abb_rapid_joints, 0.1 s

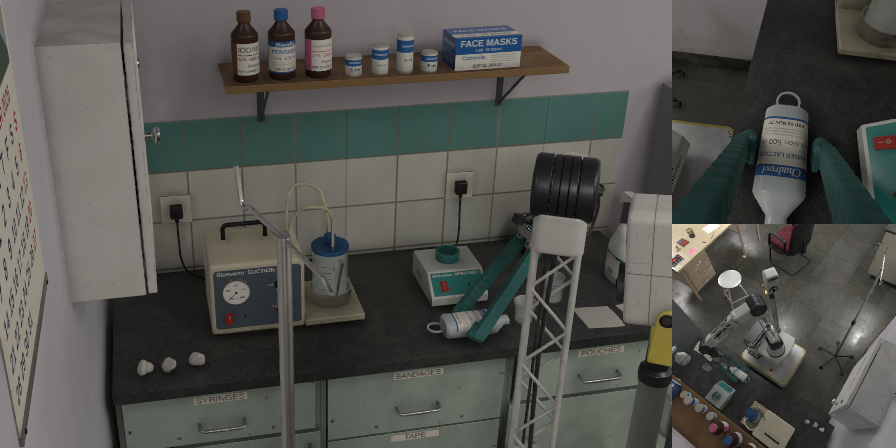R joints 118 2 118 29 79 51, 26 -480 33, 55 0 -84, 0 -100 0, 85. Torso joints 106. Camera 780 1391 1308, -19 -87 -45, -98 21 0
MoveAbsJ [118.3,2.4,117.6,29.4,78.7,51.1], vmax, fine, tool0;
g_MoveTo 85.1;
Set_torso [106.2];

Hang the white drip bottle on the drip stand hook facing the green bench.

g_MoveTo 45.4;
